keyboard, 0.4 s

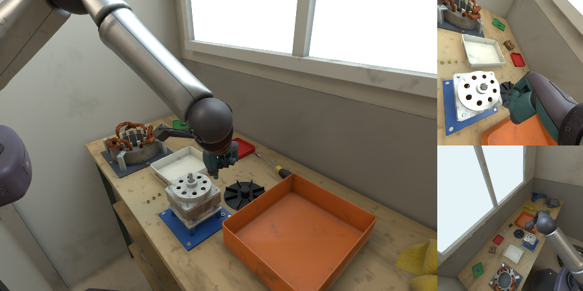R -26 385 494, 0 100 0, 11 0 99, 0, tips 22 46 81, 17 51 125, 6 44 75, -10 40 68, -22 38 62. Base. Camera 1360, -3 51 86, 100 5 0

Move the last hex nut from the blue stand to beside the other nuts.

> d26 r4 w10 k9 q13 j15 index 1 -2 -1 little 0 1 -1
